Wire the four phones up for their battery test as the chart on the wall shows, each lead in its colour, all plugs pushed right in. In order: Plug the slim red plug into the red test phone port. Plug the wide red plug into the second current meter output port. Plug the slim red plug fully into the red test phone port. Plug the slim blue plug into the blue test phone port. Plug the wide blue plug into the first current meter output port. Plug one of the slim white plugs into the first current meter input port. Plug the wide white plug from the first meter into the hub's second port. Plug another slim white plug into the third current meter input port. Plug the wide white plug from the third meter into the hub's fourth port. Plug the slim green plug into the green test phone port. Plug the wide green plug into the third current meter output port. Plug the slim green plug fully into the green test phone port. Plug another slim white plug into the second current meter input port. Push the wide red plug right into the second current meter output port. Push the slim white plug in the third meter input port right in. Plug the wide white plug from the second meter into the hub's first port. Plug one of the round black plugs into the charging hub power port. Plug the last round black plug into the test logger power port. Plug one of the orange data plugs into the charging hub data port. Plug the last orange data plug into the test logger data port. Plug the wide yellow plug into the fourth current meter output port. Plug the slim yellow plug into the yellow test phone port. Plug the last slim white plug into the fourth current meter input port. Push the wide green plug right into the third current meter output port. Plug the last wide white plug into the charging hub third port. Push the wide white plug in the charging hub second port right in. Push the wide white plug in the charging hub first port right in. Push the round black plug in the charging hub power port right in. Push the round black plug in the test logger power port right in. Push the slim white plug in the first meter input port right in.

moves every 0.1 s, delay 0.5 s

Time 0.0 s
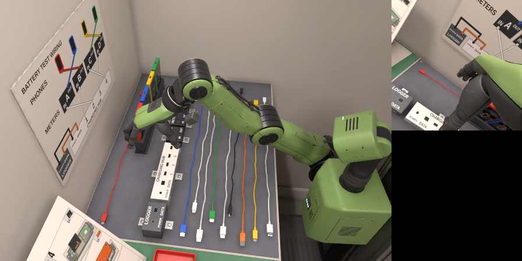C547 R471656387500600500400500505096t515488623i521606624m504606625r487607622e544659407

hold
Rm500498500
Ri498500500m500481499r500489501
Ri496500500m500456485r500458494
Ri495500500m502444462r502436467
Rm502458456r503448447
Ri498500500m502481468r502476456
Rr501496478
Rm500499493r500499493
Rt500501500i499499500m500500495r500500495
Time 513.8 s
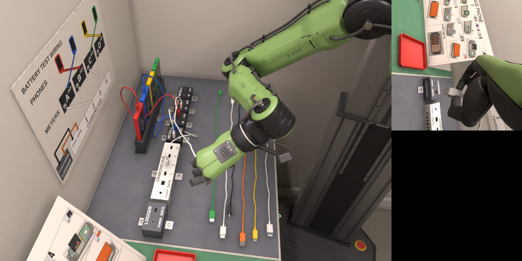C547 R502658365465588532424494435004t518533606i518560608m507545562r490543555e530635436

B500500426
B500500425
B500500426
B500500431
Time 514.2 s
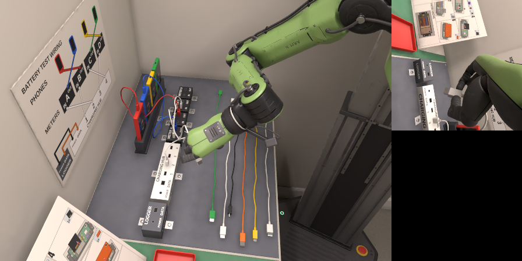C547 R497658383470588537416494446004t518533606i518560608m507545562r490543555e534635448

B500500438
B500500447
B500500459
B500500472
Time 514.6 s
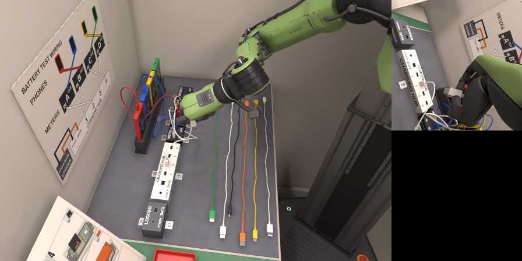C547 R495658413479588542406494466004t518533606i518560608m507545562r490543555e545635468

R499499499 B500500487
R499499498
hold
Rt501507497i502491495
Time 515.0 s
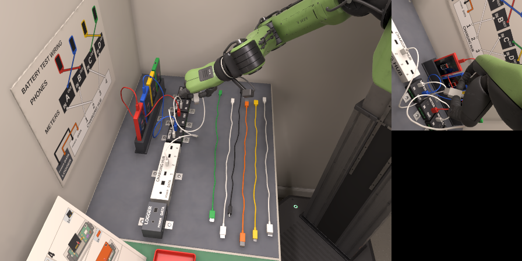C547 R498658437486588545402494483004t518533606i518560608m507545562r490543555e558635484

hold
hold
hold
R497504495501494500500
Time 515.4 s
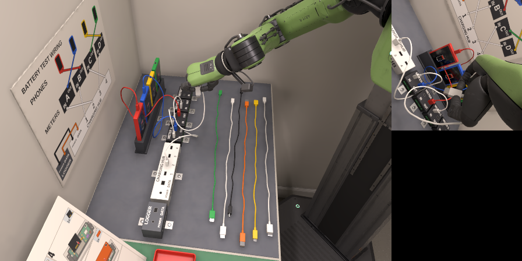C547 R499658442488588546401494486004t518533606i518560608m507545562r490543555e562635487

R495509489502487500500
R493514484503480500500
R491517479504475501500t500509497
R491519476504473502500
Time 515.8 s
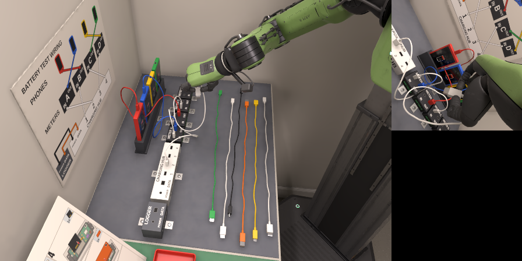C547 R499658442488588546401494486004t519533606i519560608m507545562r490543555e561635487

R492520476504473503500t500510495i502489493
R494519476505473505500t500512494i502488492
R496518477505473507500t501514493i503486491
R498518478504473509500t501516492i503485490
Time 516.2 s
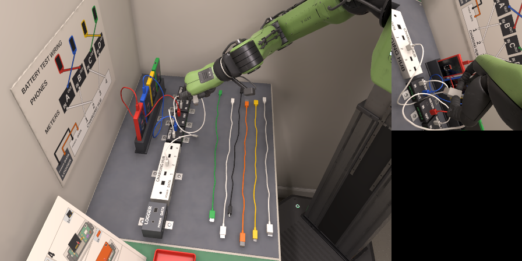C547 R496662437478586545407495465004t519533606i519560608m507545562r490543555e564636487

R500517480504474511500t501518490i504483489
R502517482504475512500
R504517484504476513500
R505517488504478514500i504482489
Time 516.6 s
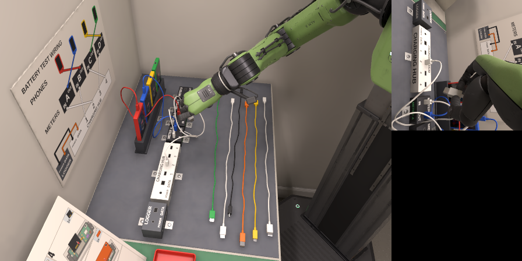C547 R492670426457581539428495431004t519533607i518560607m507545562r490543555e570641485

R506518494504480515500
R503522503505482515500
R499524511507486514500t500517491i503484490
R492519514506492509500t500516491i503485490
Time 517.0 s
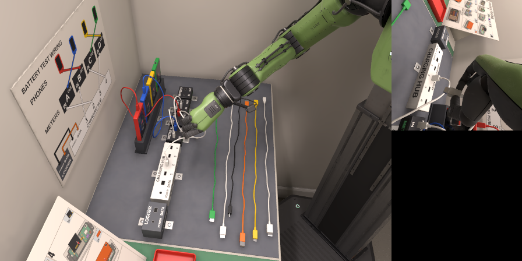C547 R491676418433570523459491409004t519533607i518560607m507545562r490543555e578643485

R488513514505497504500t499511494i502489493
R491506509t499508496i500491495
R497501503501500500500t500509495
hold
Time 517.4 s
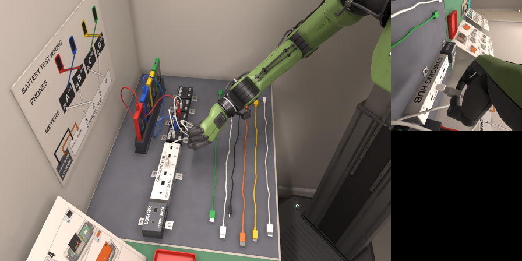C547 R491684416415552507488493401004t519533607i518559608m507545562r490543555e585643486

R500500499
hold
hold
R500499500500500500500
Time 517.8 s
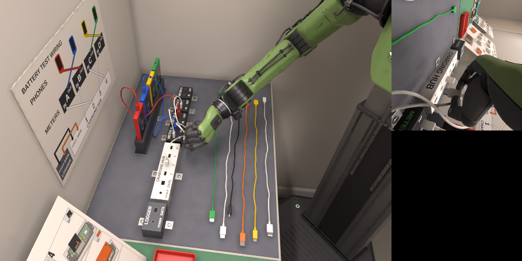C547 R488689421412546506493498400004t518533607i518559608m507545562r490543555e584642487

hold
hold
R500500499
hold
hold
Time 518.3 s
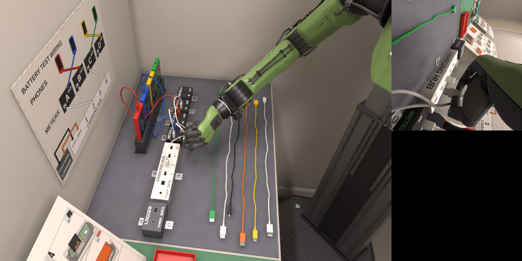C547 R488689421412546506492498400004t518533607i518559608m507545562r490543555e584642487

R494505500499500502500
R488510500499501504500
R486511500499501503500
R488508500499502502500t501511495i502490495
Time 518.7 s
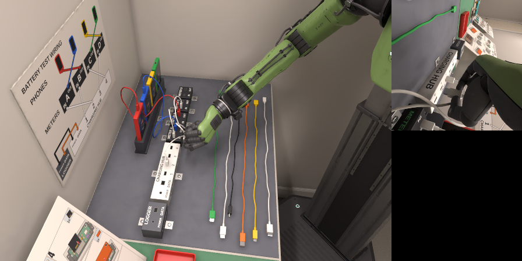C547 R488689420412546506492498400004t518533607i518559608m507545562r490543555e584642487

R490505501
R490502501500501501500
R490501501500501501500
R490500501500501501500
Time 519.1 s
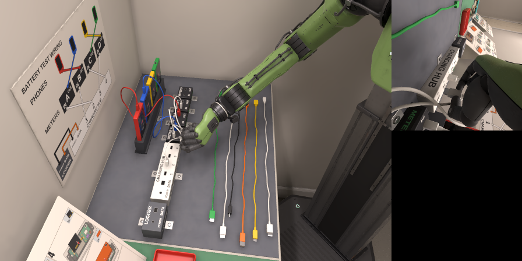C547 R484691421410543506492497400004t518533607i518559608m507545562r490543555e583644484

R492500501500501501500
R495500500
R497500500
R499500500
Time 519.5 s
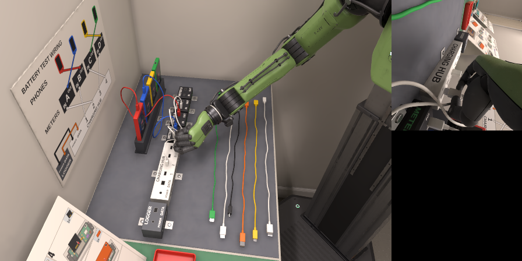C547 R480693421409541508490496401004t518533607i518559608m507545562r490543555e581647481

hold
hold
R501500500501500500500
R501500499503500500500
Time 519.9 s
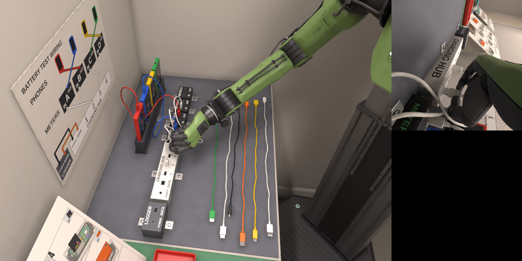C547 R477693421409540509489496401004t518533607i518559608m507545562r490543555e579647479

R500500499503500500500
R499500499502500500500
hold
R500500500501500500500
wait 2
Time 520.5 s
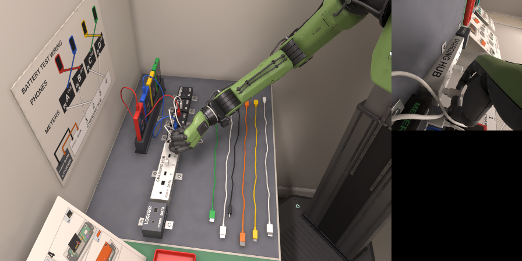C547 R477693421409540510488498401004t518533607i518559608m507545562r490543555e579648479

R500500499
R501500499
R501501499
hold
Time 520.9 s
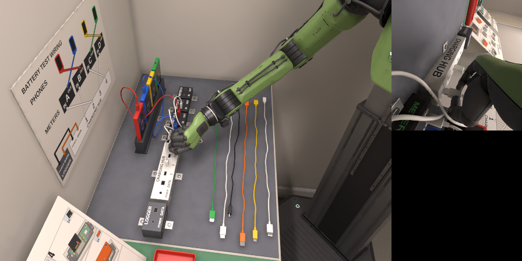C547 R476693421409540511488500401004t518533607i518559608m507545562r490543555e579648478

R499501500
R498501500
hold
R501501500
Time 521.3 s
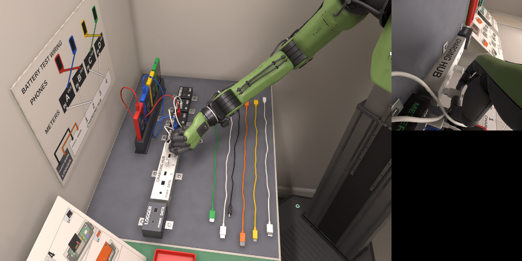C547 R477693421409540511488500401004t518533607i518559608m507545562r490543555e579648478

hold
R502501501
hold
Rt501512494i502489494
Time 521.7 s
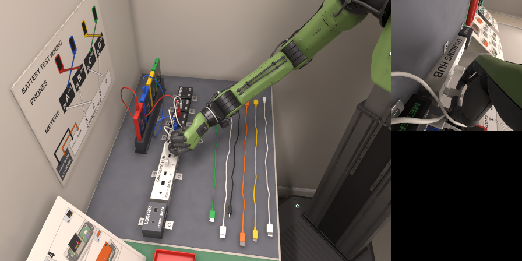C547 R476694421409539511488500401004t518533607i518559608m507545562r490543555e579648478

Rt501511495i502490495
R499501500
Rt501512494i502489494
R500502500t501514493i502487493
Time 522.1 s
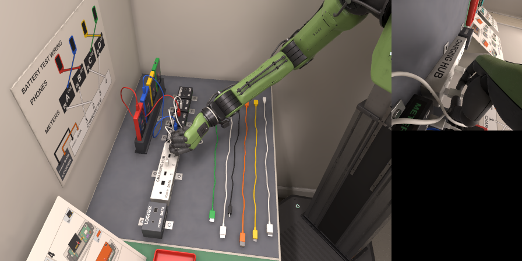C547 R477694421409540511488500401004t518533607i518560608m507545562r490543555e580648478

Rt501516491i502485491
Rt502518490i504483490
Rt502519489i503481488
Rt503521487i500480486
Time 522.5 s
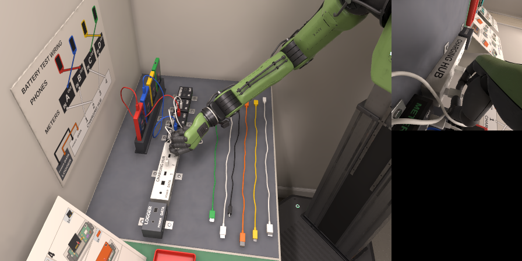C547 R477694421409540511488500401004t518533607i519560608m507545562r490543555e580648478

Rt503517490i503483489
Rt503513493i503487492m500500499r500501499
Rt502510495i502489494r500501500
R499501500
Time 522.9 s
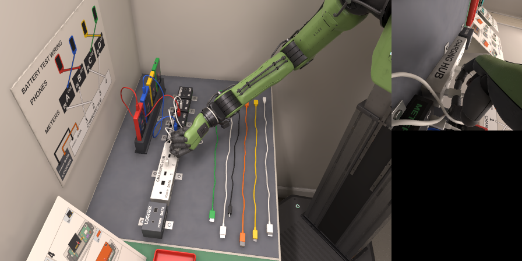C547 R477694421409540511488500401003t517534606i520560609m507545562r490543555e580648478

R500502501t501512494i500487493m500500501r500500501
R501502501t502515492i501485491
R500502501t503517491i503484490
R499503502t503518489i502482488
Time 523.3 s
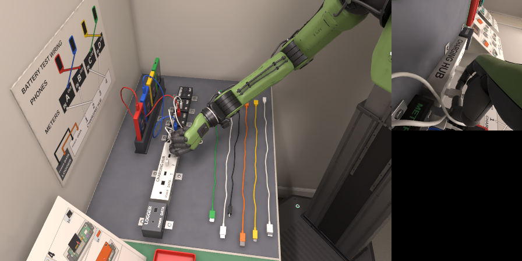C547 R477694421409540511488500401003t517534607i520560609m507545562r490544555e580648478

Rt504520488i500480487
R499503502500500500500t504521487i504479486
hold
R500503501
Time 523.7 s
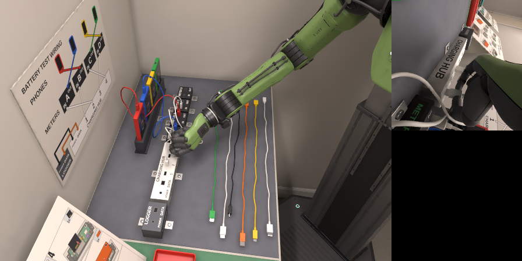C547 R477694421409539511488500401003t517534606i522560609m507545562r490544556e580648478

R500504501
hold
R500504503
hold
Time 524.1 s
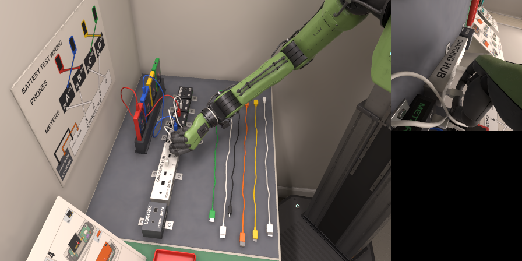C547 R477695422409539511488500401003t516534607i518560609m507545563r490544556e580648478

R500505504
hold
R500506503
hold
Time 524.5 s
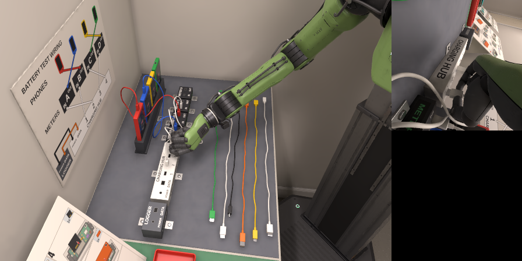C547 R477695421409539511488500401003t515534606i518560609m507545563r490544556e580649477

hold
hold
hold
R499506503
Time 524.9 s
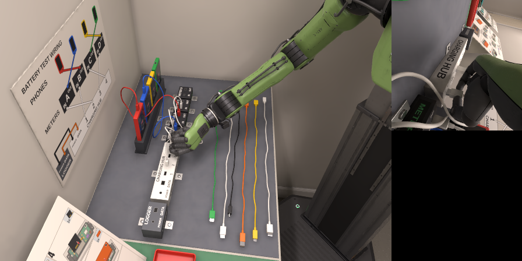C547 R477695422409539510489499401003t515534606i518560609m507545563r490544556e580648478

R500506504
hold
R500507505
R499507506
R499507505
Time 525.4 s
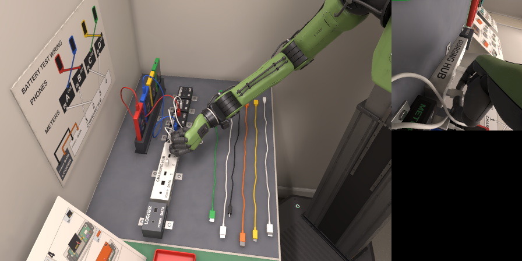C547 R477695421409539510488499401003t515534606i518560609m507545563r490544556e580649477

R499507504
R499508504
R500508504
R501507504
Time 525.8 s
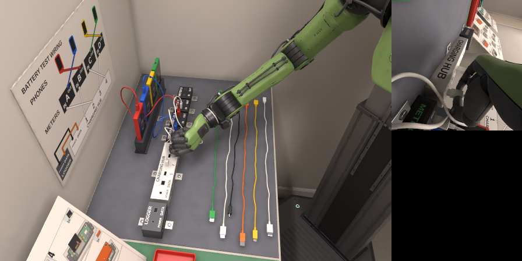C547 R477695422408539510489499401003t515534606i518561609m507545563r490544556e580649477

R502507505
R501507505
R500508506
R500508505
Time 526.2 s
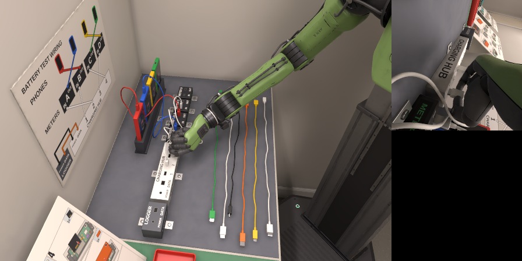C547 R477696422408539511488499401003t515534606i518561609m507545563r490544556e580649477

hold
hold
R501509504
hold
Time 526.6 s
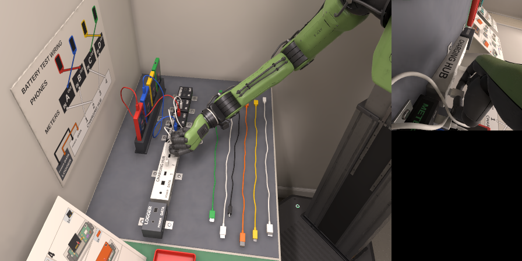C547 R477696422408539510488499401003t515535606i518561609m507545563r490544556e580649477

R501509505
R501509506
R501510506
R501510506
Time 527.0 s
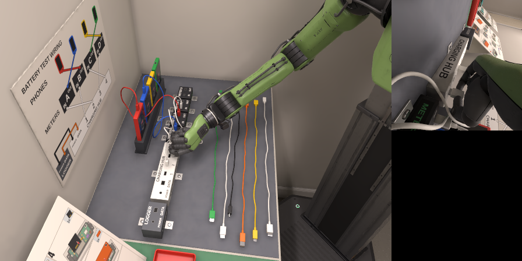C547 R477696422408539510488499401003t515535606i518561609m507545563r490544556e580649477

R500509505
R500509505
R501509505
R502510505
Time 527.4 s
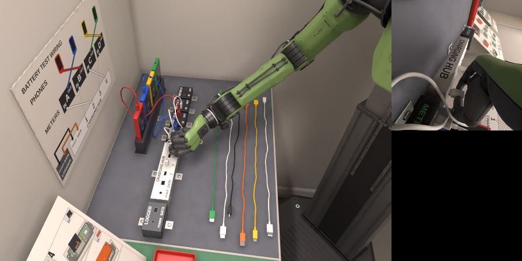C547 R477696422408539510488499401003t514535606i518561610m507545563r490544556e580649477

R502510506
R501510507
hold
R500509506
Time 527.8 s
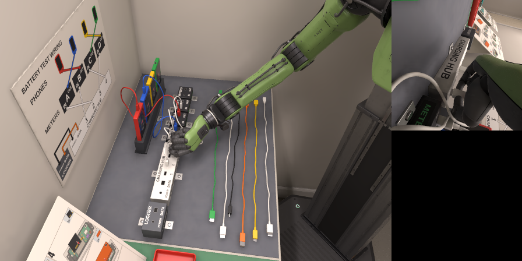C547 R477697422408539510488499401003t514535606i518561610m507545563r490544556e580649477

hold
hold
hold
R500504503501500500500t506516491i505479486m500500501r500499501
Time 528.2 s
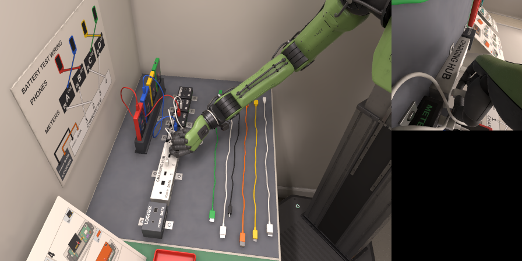C547 R477697422408539510488499401002t514536605i518562610m507545563r490544556e580649477

R499501500t505508496i503488492m500499505r500498504
R499500499t504497502i500499497m499501507r500498506
R499500500t504493503i500503498m499499509r500497508
R499498501t503493503m500499507r500498507
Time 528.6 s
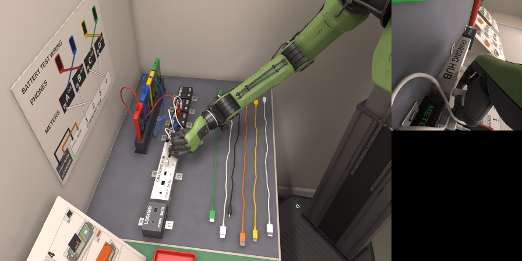C547 R477698422408539510488499401002t513537605i518562610m507545563r490544556e580649476

R499495500t502494502i499503500
R498494500t501495500i500501500
R498494501t500496499m500500501
hold
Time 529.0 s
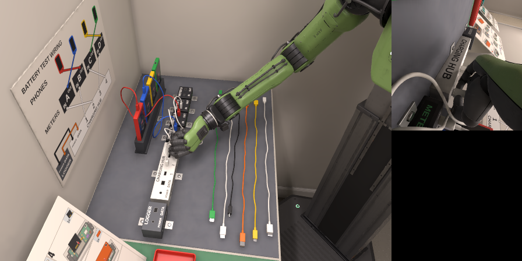C547 R476698422408539511488500401004t516535606i518562608m506545568r490542560e580650476

Ri500499500
Rt499498500
hold
Rt499501501i501496500
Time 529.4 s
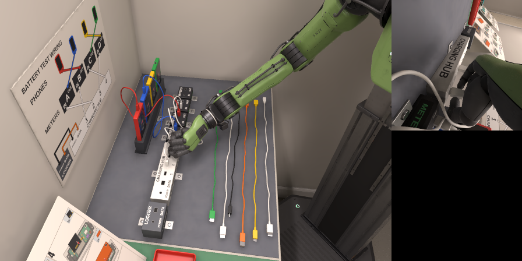C547 R476696422408539511488500401009t519530607i518565608m506543574r490540566e579649476

Rt499503501i500495500
R500500501i500495500
Rt500504500i499500500
Ri500501500
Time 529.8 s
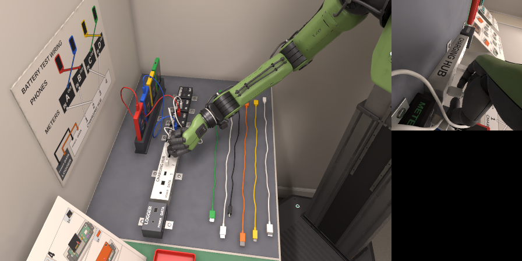C547 R475695422408539511488500401010t518529606i518564608m506543574r490540566e579649477

Rt500499499i500498499
Rt501506496i502490495m500500498r500501498
Rt502514492i504483491m500500497r500500497
Rt502519489i504480487m500500497
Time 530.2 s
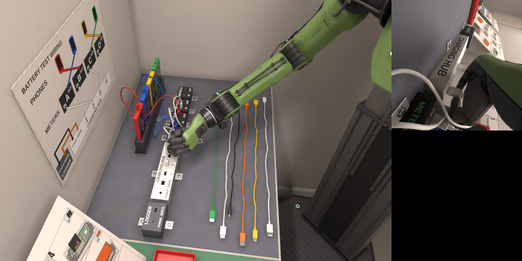C547 R475695422408539511488500401005t517531607i518560608m506543574r490540566e579649477

Rt502519490i504481488m500500497r500500497
Rm500500497r500500497
Rm500500497
Rt502519489i504481488m500500497r500500497
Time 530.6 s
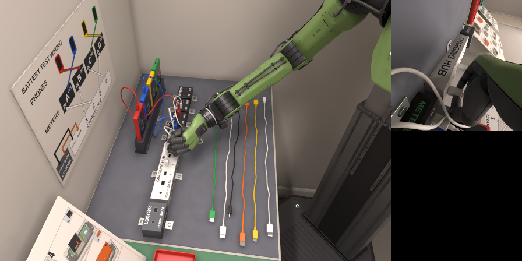C547 R475695422408539511488500401003t518533605i518559607m506543573r490540565e579649477

Rm500500497
hold
R500501500i504480488m500500497r500501498
R500502500
